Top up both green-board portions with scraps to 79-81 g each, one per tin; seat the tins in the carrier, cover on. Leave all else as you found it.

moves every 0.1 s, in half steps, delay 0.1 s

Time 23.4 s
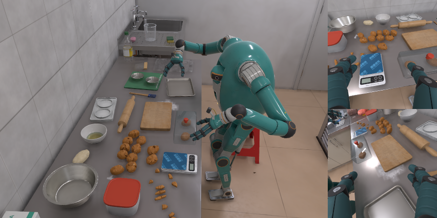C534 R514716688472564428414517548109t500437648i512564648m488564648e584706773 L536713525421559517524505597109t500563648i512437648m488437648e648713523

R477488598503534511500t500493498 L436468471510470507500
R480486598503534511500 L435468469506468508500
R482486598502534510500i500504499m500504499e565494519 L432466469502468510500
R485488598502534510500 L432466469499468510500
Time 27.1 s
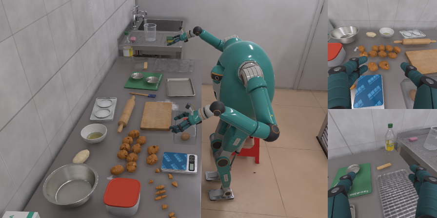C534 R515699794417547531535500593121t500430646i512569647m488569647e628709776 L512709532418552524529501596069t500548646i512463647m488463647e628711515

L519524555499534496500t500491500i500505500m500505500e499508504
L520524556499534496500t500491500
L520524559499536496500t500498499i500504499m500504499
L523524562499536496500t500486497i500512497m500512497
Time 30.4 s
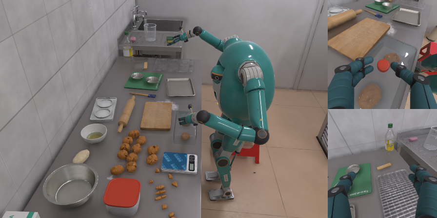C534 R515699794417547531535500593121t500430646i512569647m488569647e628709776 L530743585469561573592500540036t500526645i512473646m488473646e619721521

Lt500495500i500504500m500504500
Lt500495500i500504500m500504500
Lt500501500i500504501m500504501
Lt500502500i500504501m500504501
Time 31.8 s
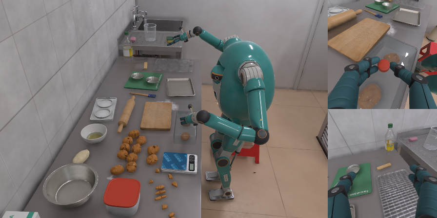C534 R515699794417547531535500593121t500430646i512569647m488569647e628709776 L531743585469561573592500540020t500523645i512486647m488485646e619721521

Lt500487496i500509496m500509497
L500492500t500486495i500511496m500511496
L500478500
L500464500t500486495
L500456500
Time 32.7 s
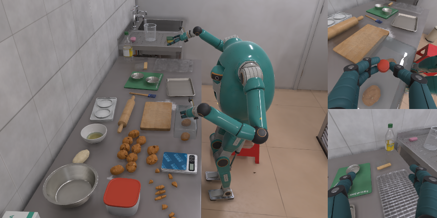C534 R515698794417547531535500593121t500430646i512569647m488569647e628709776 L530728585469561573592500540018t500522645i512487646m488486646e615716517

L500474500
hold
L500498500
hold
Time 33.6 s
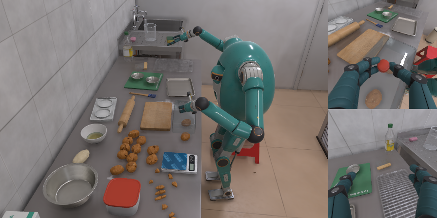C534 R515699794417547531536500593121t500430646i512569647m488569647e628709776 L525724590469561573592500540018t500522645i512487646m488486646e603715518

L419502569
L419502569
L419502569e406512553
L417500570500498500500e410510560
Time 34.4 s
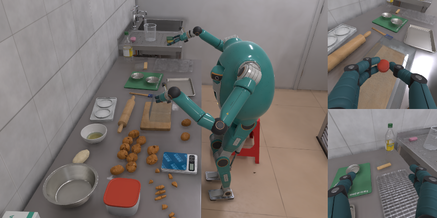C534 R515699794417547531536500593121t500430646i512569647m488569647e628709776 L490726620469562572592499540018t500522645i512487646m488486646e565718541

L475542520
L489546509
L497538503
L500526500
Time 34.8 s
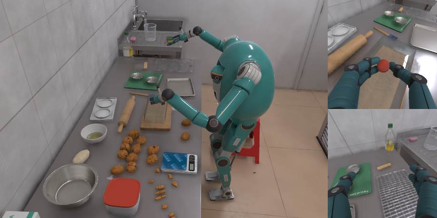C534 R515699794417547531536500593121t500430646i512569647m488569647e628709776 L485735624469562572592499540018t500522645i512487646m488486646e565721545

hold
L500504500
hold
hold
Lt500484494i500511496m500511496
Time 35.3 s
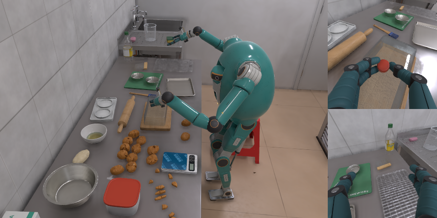C534 R515699794417547531535500593121t500430646i512569647m488569647e628709776 L485737624469561572592499540019t500522645i512486647m488486646e565721545

Lt500495499i500504499m500504499
Lt500501500i500499500m500499500
Lt500502500i500498500m500498500
Lt500503500i500497500m500497500
Lt500504500i500496500m500496500
Lt500512500i500483499m500483500
Lt500509500i500485500m500480500
Lt500505500m500479500
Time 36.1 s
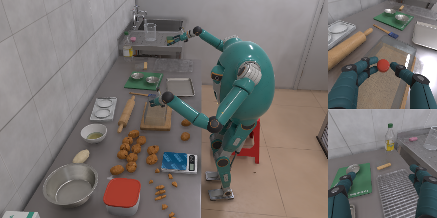C534 R515699794417547531536500593121t500430646i512569647m488569647e628709776 L485737624469561572592500540035t500530645i512477646m488479646e565721545

Lt500499500i500495500m500484500
L499498499
L500482497t500499500
L501460496t500506500i500494500m500492500
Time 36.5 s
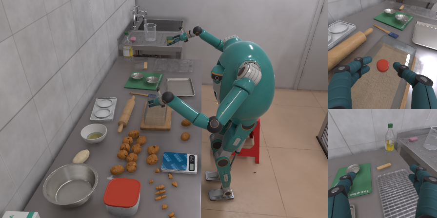C534 R515699794417547531535500593121t500430646i512569647m488569647e628709776 L485737624469562572592499540050t500532645i512469646m488461646e565721544

L503440494t500515500i500486500m500492501
L504432493t500516500i500484500m500492501e486476492
L503442494t500512500m500496501
L501458496
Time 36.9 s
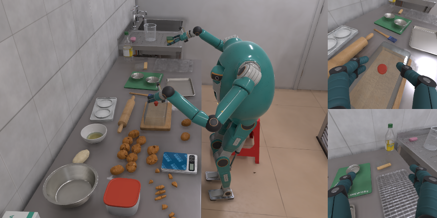C534 R515698794417547531535500593121t500430646i512569647m488569647e628709776 L486724622468561572592500540074t500545646i512456647m488453647e562716543

L500478497
L500492500
hold
hold
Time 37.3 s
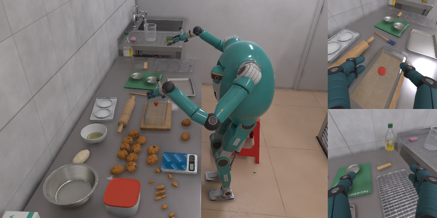C534 R515699794417547531536500593121t500430646i512569647m488569647e628709776 L486720622469562572592499540079t500549646i512453646m488452647e561714542

R491508486500498497500
R483520469499494493500
R473530451498488490500
R464538437498486487500
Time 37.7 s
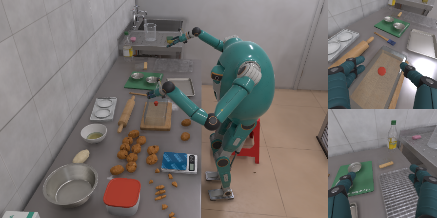C534 R512703788418551527531500595121t500430646i512569647m488569647e624709777 L486720622469561572592499540079t500549646i512453646m488452647e561714542

R460542430496484484500e459488510
R458544428496484484500e455488509
R457546427496484484500e449492506
R457546427496482484500
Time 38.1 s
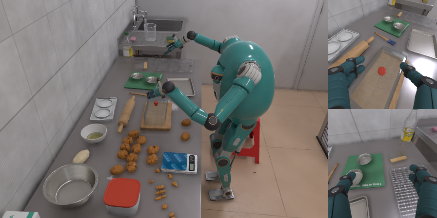C534 R502713772422560516520500598121t500430646i512569647m488569647e614707778 L486720622469561572592500540079t500549646i512453646m488452647e561714542

R458546425497482483500
R458544425498482484500
R458544425498482484500
R460544427498484484500
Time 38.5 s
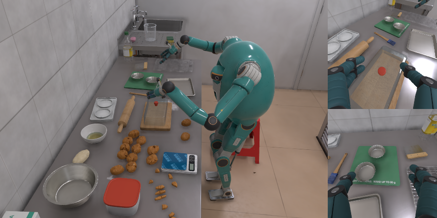C534 R493723755429570505506500600121t500430646i512569647m488569647e600707777 L486720622469562572592500540079t500549646i512453646m488452647e561715542

R460542430500484486500
R464538437500484486500
R473528454498488490500
R483518469500494494500
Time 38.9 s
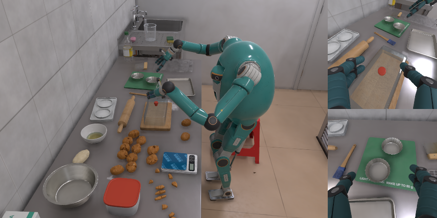C534 R485731742436577497496500600121t500430646i512569647m488569647e587709772 L486720622469562572592499540079t500549646i512453646m488452647e561715542

R493510485500498497500
hold
R500500500
hold
R497504500
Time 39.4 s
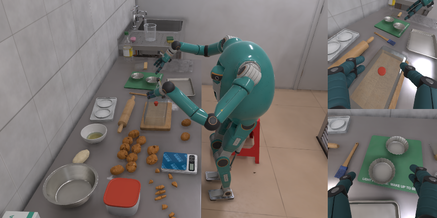C534 R484733739437577497495500600121t500430646i512569647m488569647e585710771 L486720622469561572592500540079t500549646i512453646m488452647e561715542

R490520499
R483540497
R473560496
R467574496
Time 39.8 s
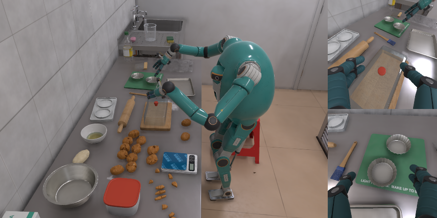C534 R481741739437577497495500600121t500430646i512569647m488569647e584714768 L486720622469561572592499540079t500549646i512453646m488452647e561715542

R473574496e493524479
R484566499
R494550500
R499538499
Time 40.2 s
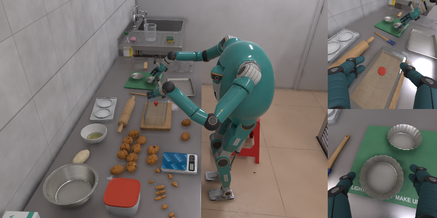C534 R477755738437577497494500600121t500430646i512569647m488569647e583719764 L486720622469561572592499540079t500549646i512453646m488452647e561715542

R500518500
hold
hold
Rt500504500i500496500m500496500
Rt500512500i500488500m500488500
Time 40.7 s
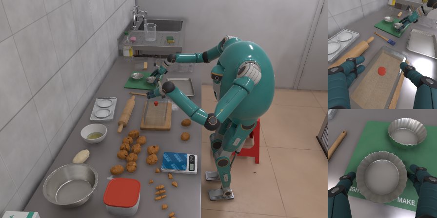C534 R477758738437577497495500600120t500431646i512568647m488568647e584720764 L486720622469561572592500540079t500549646i512453646m488452647e561715542

Ri500488500m500488500
Rt500509500i500488500m500488500
Rt500506499i500495500m500495500
Rt500498500i500499500m500499500
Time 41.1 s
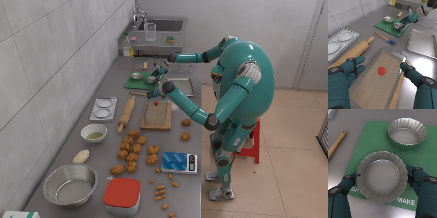C534 R477758738437577497495500600097t500442646i512557646m488554647e584720764 L486720622469561572592499540079t500549646i512453646m488452647e561715542

Rt500497501i500497501m500498501
Rt500502502i500492501m500495501
Rt500508502i500491501m500492501
hold
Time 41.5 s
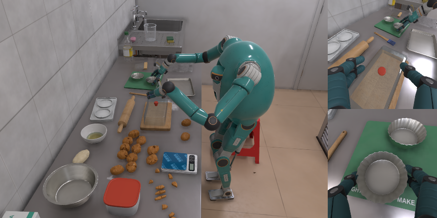C534 R477758739437577497495500600096t500440647i512556647m488552647e584720764 L486720622469561572592499540079t500549646i512453646m488452647e561715542

R500498500t500512500i500489500m500491499
R500482500i500488500
R501462499
R506446500m500492500
R510436501
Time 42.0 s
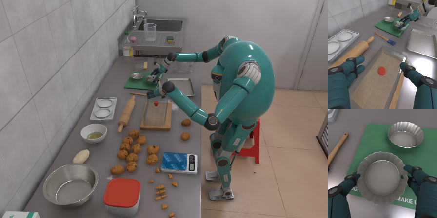C534 R477752738437577497495500600094t500441646i512555646m488551647e583717765 L486720622469561572592499540079t500549646i512453646m488452647e561715542

R513424501
R514422500
R511436500e493468518
R508458500
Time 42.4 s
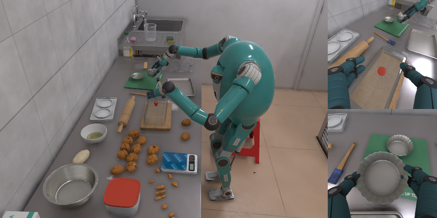C534 R480736739436577497495500600095t500441645i512555646m488551647e582711769 L486720622469561572592500540079t500549646i512453646m488452647e561715542

R504480501
hold
R500500500
hold
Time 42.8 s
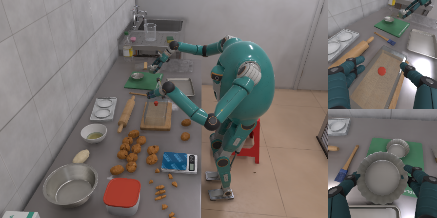C534 R481732739437577497495500600095t500441645i512555646m488551647e582710770 L486720622469561572592499540079t500549646i512453646m488452647e561715542

R499500496500498500500 L500500497500498500500
R497498480500496500500 L504502484500492500500
R493496459500494500500 L508506469500486500500
R488492432500492500500 L514510449500478500500
R485490412500490500500 L516514435500470500500
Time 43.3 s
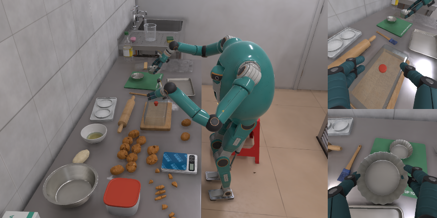C534 R479732732437577494491500600095t500441645i512555646m488551647e577711767 L487721617463562570588500547079t500549646i512453646m488452647e567716537

R484490403500488500500 L519516426500466500500e565516463
R484490400500486500500 L519514423500466500500
R484490400500486500500 L518514425500466500500
R484490400500486500500 L519516426500466500500
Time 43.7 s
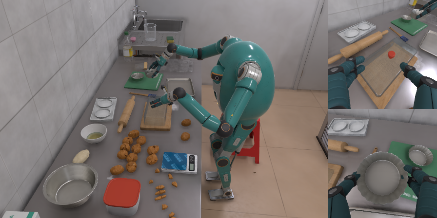C534 R476729711438577489482500598095t500441645i512555646m488551647e565713757 L490724600447561558573500568079t500549646i512453646m488452647e581719529

R482488398500486500500e446496447 L518514431500468500500
R484490400500488500500e447492445 L516514435500470500500
R482490401500488500500 L512510450500476500500
R482490401499486499500 L507508467499484499500
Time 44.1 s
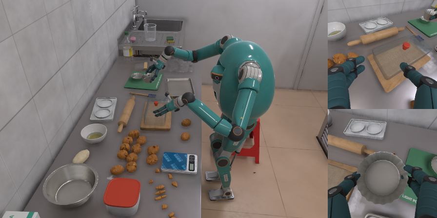C534 R471727688439577483472500596095t500441645i512555646m488551647e554712745 L494727585435561544556499583079t500549646i512453646m488452647e593720525

R484488400500486500500 L501502484
R484490400500486500500 L501502496
R482490398500486500500
R484488400500488500500e463480432
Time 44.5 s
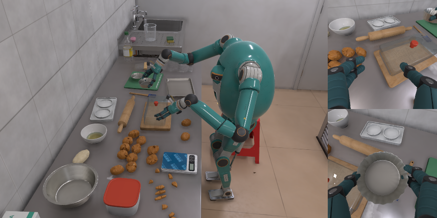C534 R467725666442578476462500593095t500441645i512555646m488551647e544710729 L494728582433562541551500586079t500549646i512453646m488452647e594720524

R482488401499488501500e465476432
R482490401499486501500
R484490405500486500500
R487490414500488500500
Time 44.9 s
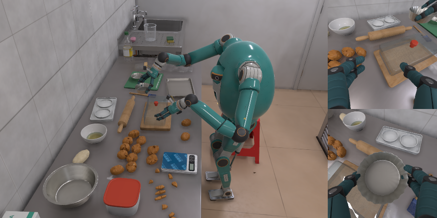C534 R463723644444578471453500588095t500441645i512555646m488551647e537704713 L494728582433562541551500586079t500549646i512453646m488452647e594720524

R490492434499492501500
R493494456499496501500
R496498479
R499498496500498500500
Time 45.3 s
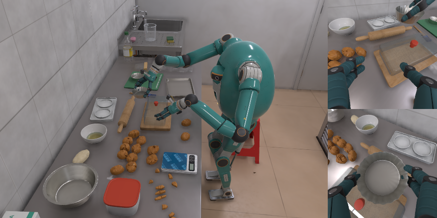C534 R461721631446577467449500586095t500441645i512555646m488551647e536701705 L494728582433562541552500586079t500549646i512453646m488452647e594720524

hold
hold
hold
B500503504
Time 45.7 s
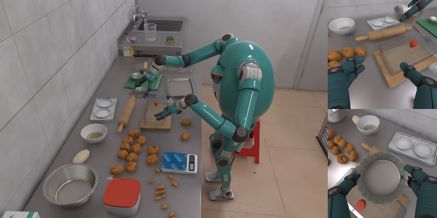C534 R461721631446578467448500585095t500441645i512555646m488551647e535701705 L494728582433562541552500586079t500549646i512453646m488452647e594720524

B501508512
B502513520
B502518528
B502523535
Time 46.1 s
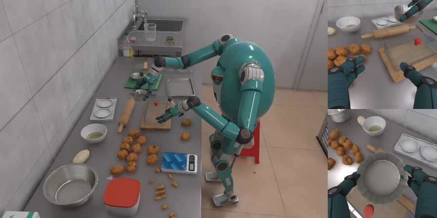C534 R461721617448578464443500582095t500441645i512555646m488551647e532701695 L498728570431562537547500588079t500549646i512453646m488452647e600720518

B503527542
B503530547
B503533551
B503535553
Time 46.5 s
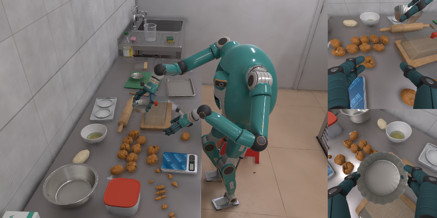C534 R466721582454578457432500574095t500441645i512555646m488551647e525701670 L509728541426562527534500594079t500549646i512453646m488452647e618720504

R501500499 B503536555
B503536556
B503535556
B502534553
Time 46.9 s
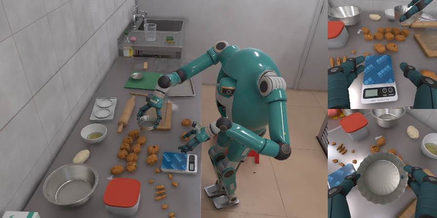C534 R479721541462578450421500561095t500441645i512555646m488551647e522701637 L528728508423562514517500598079t500549646i512453646m488452647e641720490

B502532550
B503529545
B503526540
B502522533
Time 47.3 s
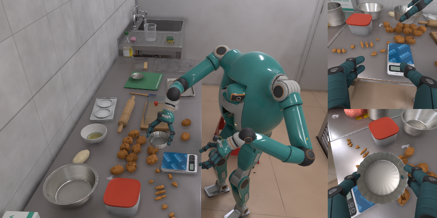C534 R494721510469578445413500549095t500441645i512555646m488551647e523701611 L547728484421562503503500600079t500549646i512453646m488452647e663720482

B502517526
B501511518
B501506510
hold
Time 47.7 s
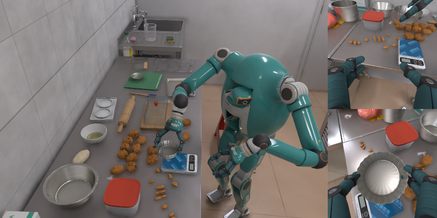C534 R503721497472578443410500544095t500441645i512555646m488551647e525701600 L557728474421562498497500600079t500549646i512453646m488452647e672720479

hold
hold
hold
hold
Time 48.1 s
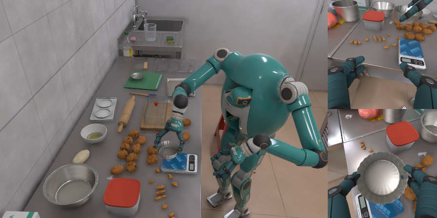C534 R502721497472578443410500544095t500441645i512555646m488551647e525701600 L557728475421562498497500600079t500549646i512453646m488452647e672720479

hold
hold
R499516501
R499536501
R499554501500502500500
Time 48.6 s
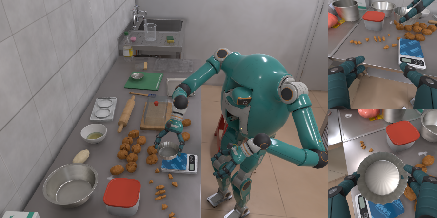C534 R502725498472578443410500544095t500441645i512555646m488551647e526703601 L557728475421562498497500600079t500549646i512453646m488452647e672720479

R499560501
R497550500
R497534500
R499518501
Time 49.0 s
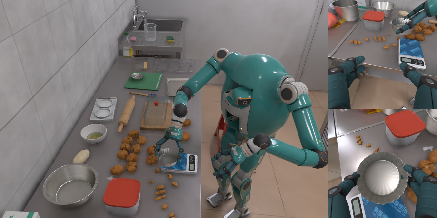C534 R502736498472578444411500545095t500441645i512555646m488551647e528708602 L557728475421562498497500600079t500549646i512453646m488452647e672720479

hold
hold
hold
R507508515
R517516534
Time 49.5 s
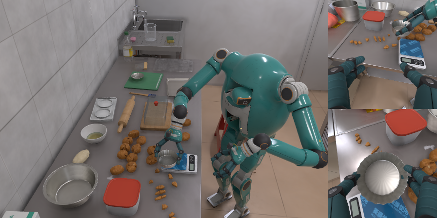C534 R502737498472577443411500545095t500441645i512555646m488551647e528710604 L557728474421562498497500600079t500549646i512453646m488452647e672720479

R527526552e495534551
R533532563
R533540566
R530542558
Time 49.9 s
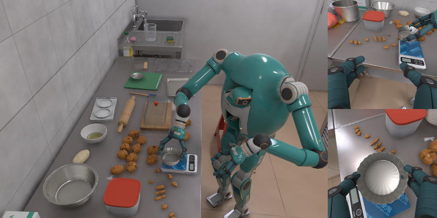C534 R508743510472577443411500545095t500441645i512555646m488551647e528719616 L557728475421562498497500600079t500549646i512453646m488452647e672720479

R520544537
R507544515
R501536504
R500526500t500508501i500492500m500493501
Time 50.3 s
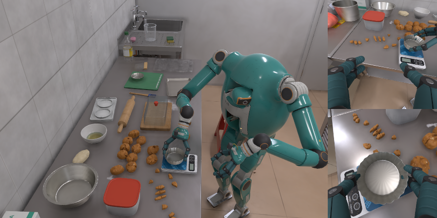C534 R512752517472577443411500545095t500441645i512555646m488551647e531724622 L557728475421562498497500600079t500549646i512453646m488452647e672720479

R500514500t500503500i500497500m500498500
Rt500499500i500501500m500501500
Rt500498500i500502500m500502500
R500504500t500497500i500503500m500503500
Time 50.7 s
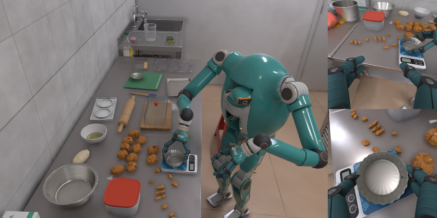C534 R512754517472577443411500545098t500439645i512557646m488552647e532725623 L557728475421562498497500600079t500549646i512453646m488452647e672720479

Rt500496500i500504500m500505500
Rt500489500i500511501m500517500
Rt500492500i500509500m500520499
Rt500496500i500506500m500519498
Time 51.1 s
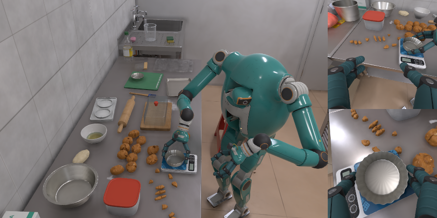C534 R512754517472577443410500545118t500430645i512566647m488565647e532725623 L557728475422562498497500600079t500549646i512453646m488452647e672720479

Rm500512498
Rm500501500
Rm500495501
Rm500492501
